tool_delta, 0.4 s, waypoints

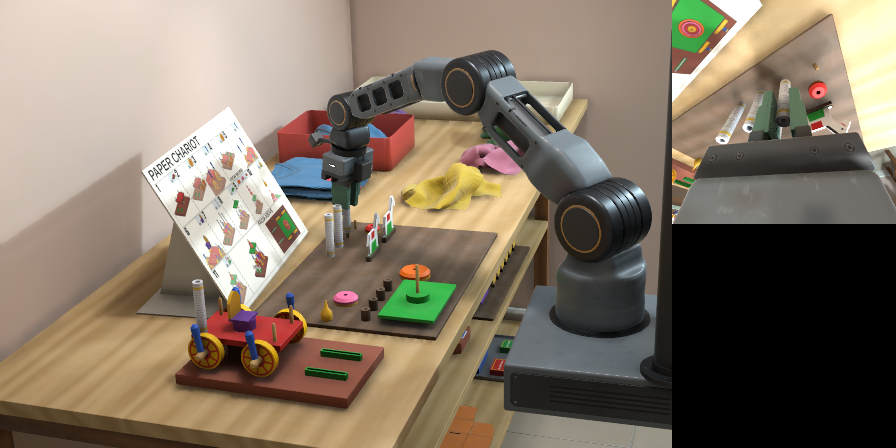R -19 726 2093, -11 99 9, 64 0 77, 15. Base. Camera 815, -2 35 94, 100 5 0

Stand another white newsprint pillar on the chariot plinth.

R521465458499500501497 B500500500
